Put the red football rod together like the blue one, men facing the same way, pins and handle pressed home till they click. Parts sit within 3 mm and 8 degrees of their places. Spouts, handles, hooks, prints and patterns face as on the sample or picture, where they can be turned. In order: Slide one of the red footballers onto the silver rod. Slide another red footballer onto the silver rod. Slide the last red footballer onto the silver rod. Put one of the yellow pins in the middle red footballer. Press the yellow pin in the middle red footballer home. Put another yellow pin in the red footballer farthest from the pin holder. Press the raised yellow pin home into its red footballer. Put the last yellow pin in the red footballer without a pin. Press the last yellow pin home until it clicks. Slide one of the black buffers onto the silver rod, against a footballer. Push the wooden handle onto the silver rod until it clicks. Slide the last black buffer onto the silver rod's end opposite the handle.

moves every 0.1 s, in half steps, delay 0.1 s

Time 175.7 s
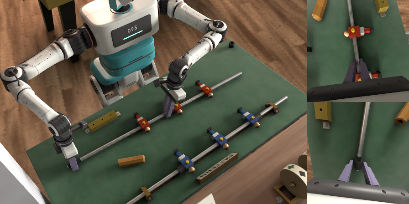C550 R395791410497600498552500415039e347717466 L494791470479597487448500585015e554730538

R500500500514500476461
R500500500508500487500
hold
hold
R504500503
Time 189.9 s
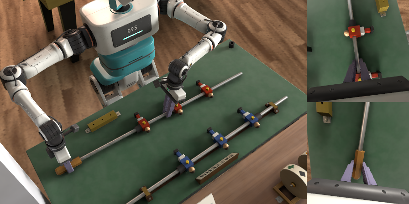C550 R391792407498600498552500415030e346717467 L494791470480597488448500585015e554730538

R496500497 L500498502
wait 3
R498500500 L500500500
hold
R498500500500500500515 L500500500500500500515
hold
hold
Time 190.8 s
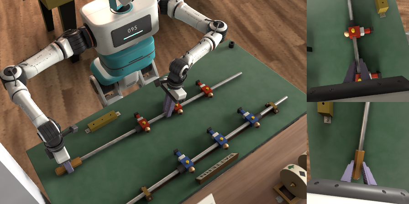C550 R391792407500600500553500415041e346717467 L494791470478597486448500585015e555731539

R500500500
hold
hold
R500496500 L500498500
R500480500 L500482500
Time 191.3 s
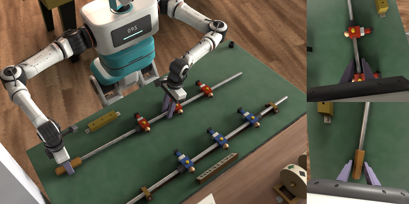C550 R390792407500600500552500415045e346717467 L494790470478597486448500585030e555731539

R500464500 L500466500
R500460500 L500462500
R500464502 L500464502500500500522
R506458503 L503456505
R517450509500500498495 L514450514503498496500e507466505
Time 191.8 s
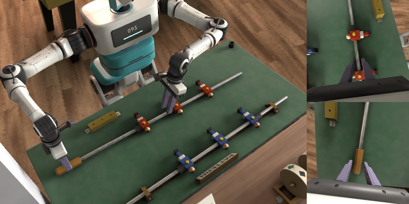C550 R391782407500600500552500415045e345716467 L494781471478597486448500585030e555727538

R548460529503500496500e502494500 L542464547510490487500e517460519
R580480550505500495500e516482490 L570484577515484478500e527466534
R597494559505500495500 L584498591520482475500e532474543
R602496559503500494500 L587502596522480475500e528476543
R600502561505500493500 L585504597522480473500
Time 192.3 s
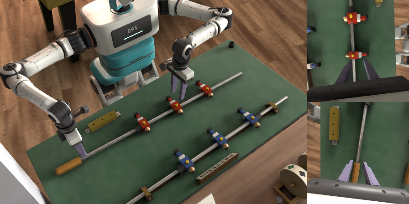C550 R409775418503600502553500415040e348711466 L510775488495600496438500578052e560718546

R600502561505500493500 L585504597524480473500
R602500561505500493500 L587502598526480475500e521462548
R602500561505500491500 L586502600526480477500e516440553
R602502561505500491500 L584500601528480478500e512438554
R600502561505500493500 L583500599528480478500e505442549
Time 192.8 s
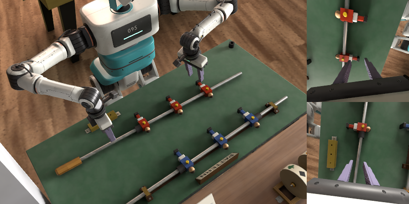C550 R440775437510599506552500415040e362706458 L535775518518596522423500563052e568706563

R600500561505500493500 L583500599527478480500e501448547
R602500561505500493500 L580500601529478482500e507474548
R602500561503500492500 L580498601531480482500e512500544
R600502559503500492500 L581498599531482482500e514512544
R597504559505500491500 L579498598531480484500e514516544
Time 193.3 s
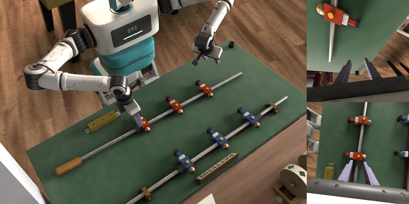C550 R466776453515598509552500415040e379702453 L555775543526584548413500549052e570700574

R589510554505500493500 L579496598531480484500e512514544
R563522538503500494500 L579496598533480485500e505498537
R533526521 L577496598532482487500e498484530
R511518506 L573500594532482489500e497486522
R504506501 L567508583528484490500e501500510
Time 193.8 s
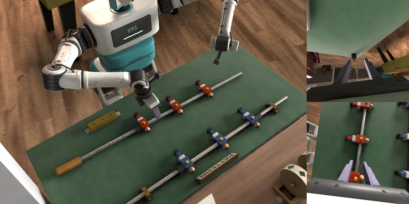C550 R483780464519597512552500415040e396702451 L578775573523560577404499529052e572700587

L548520558519488493500
L529526535513494496500
L514516516
hold
L500500500
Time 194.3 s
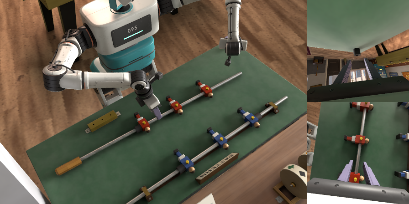C550 R483780464520597512552500415040e396702451 L586779582519550584403500523052e573703587

hold
R500504500 L500506500
R500522500 L500524500
R500544500 L500544502
R500546500 L500548502
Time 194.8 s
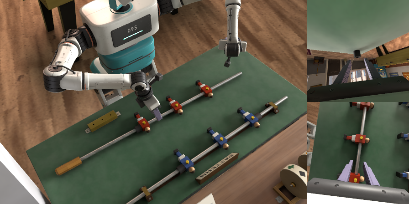C550 R483784464520597512552500415040e396703450 L586782582520550584403500523052e573704587

R500536500500500498460 L500538500500500500460
R500520500 L498522500500500500460
L498506500500500500460
L500500498
L500500500500500500465
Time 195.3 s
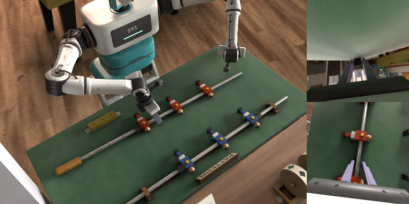C550 R483790463521597512552500415019e397706449 L585789582520550584403500523028e573708583

L500500500
L500496500
L500472500
L501444496496502501500
L509434479481510505500
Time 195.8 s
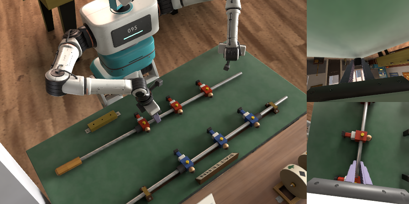C550 R483790464520597512552500415015e397706449 L585785582520550584403500523027e573707584

L518440460464518511500
L525468443449526519500
L526498431442532526500e494530594
L525508425439534529500e495558588
L523506425441534532500e491552577
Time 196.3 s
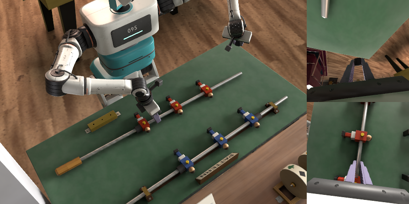C550 R483790464520597512552500415015e397707449 L592776565522588543412499548027e571708611

L521504426442534536500e487538561
L517500426444534540500e490532541
L515498425447534545500e498522514
L512496429450534549500e506504487
L510494433454534550500
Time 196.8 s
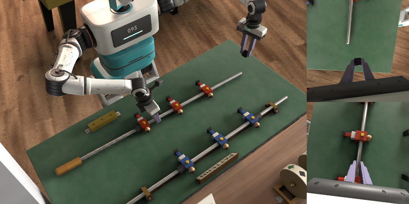C550 R483790464521597512552500415015e397707449 L596776547492599494430498572027e569715619

L505494436461530547500
L493506448473522532500
L483514461483512518500
L486510482493504507500
L495504495
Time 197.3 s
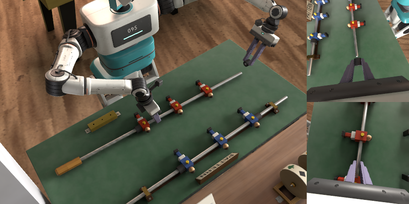C550 R483790464520597512552500415015e397707449 L595777533458587474447500585027e573714607

L498500500500500500500
L500500502
L500504502
L498524500
L497546495
L497552493
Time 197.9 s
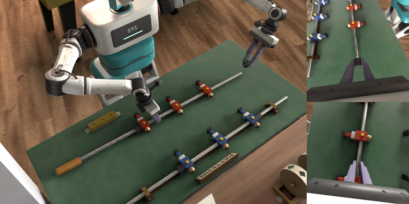C550 R483790464521597512552500415015e397707449 L594779532458587474447500585027e573715606

L497546493
L493526495
L489510494e500492498
L487502492e500490498
L483502489500502500500
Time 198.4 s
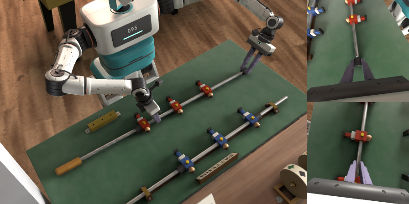C550 R483790464521597512552500415015e397707449 L593789531458587473447500585027e574716605

L481500489
L478500487
L461500476
L446500468
R500500500500500500500 L429500457
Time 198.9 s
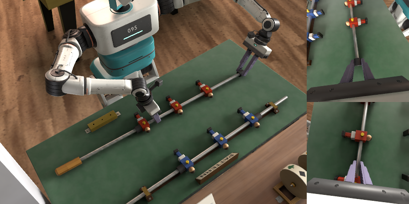C550 R483790463520597512552500415015e397706449 L586789527458587474448500585027e574716606

L416500449
L411500445e503490478
L413498445e502484472
L416498449
L424498454
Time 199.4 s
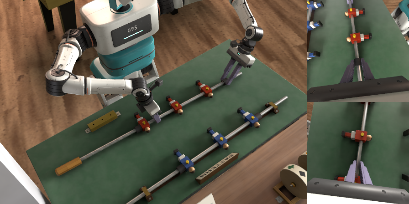C550 R483791463520597512552500415015e397706449 L564789513458587475448500585027e574714601

L444498466
L467498479
L480498487
L487498492
L492498497
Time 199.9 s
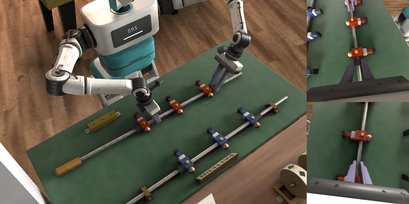C550 R483791463520597512552500415015e397707450 L550789505458587474448500585027e574713595

hold
L500498500
hold
R500500500500500500515 L500500500500500500516
hold
L500498500
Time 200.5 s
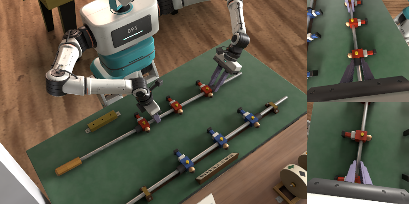C550 R483791463520597512553500415015e397707449 L550789504458587474448500585027e574713595

hold
R500496500 L502498500
R500482500 L506486503
R500466500 L509470505e498488512
R500462500 L509466505e497484508
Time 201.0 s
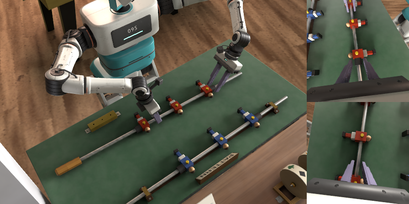C550 R483788463520597512552500415030e397706450 L550786505458587474448500585043e574712595

R500464500 L507468505
R500458500e497480506 L507458505
R495448495500500500520e493474507 L504446503503500496507
R465454477497500506500e475476508 L469454487513500482500
R432466452492500511500 L434466470524500463500
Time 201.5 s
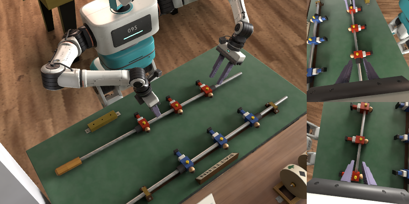C550 R482775463519597512553500415030e395700451 L552774506460588475447500585043e573708597

R413476435492500515500 L417474462529500454500
R407480434491500517500 L418476464527500453500
R409482434489500517500 L437482473522500463500e439426390
R414484439489500517500 L456488481514500476500e447450421
R434488454492500513500 L477494491508500489500
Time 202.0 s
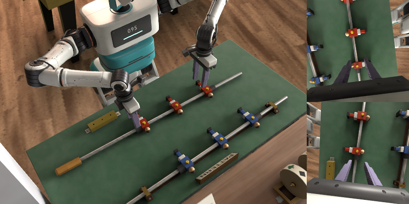C550 R458769445506600503553500415050e381698454 L532768497498600498448501585050e562687569

R458490468495500509500
R478496485
hold
hold
hold
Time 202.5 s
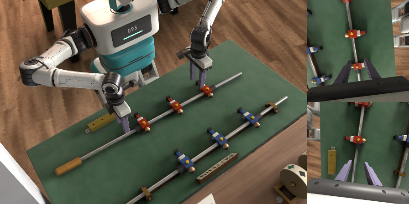C550 R449767439500600500553500415050e375698455 L530767496500600500448500585050e559684563

hold
hold
hold
hold
hold
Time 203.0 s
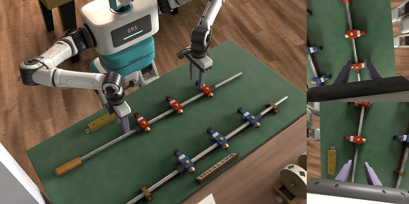C550 R449767439500600500553500415050e376698455 L530768496500600500448500585050e559684563

hold
hold
hold
hold
hold
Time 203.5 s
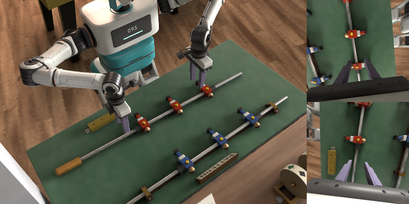C550 R449767439500600500553500415050e376698455 L530768496500600500448500585050e559684563

done
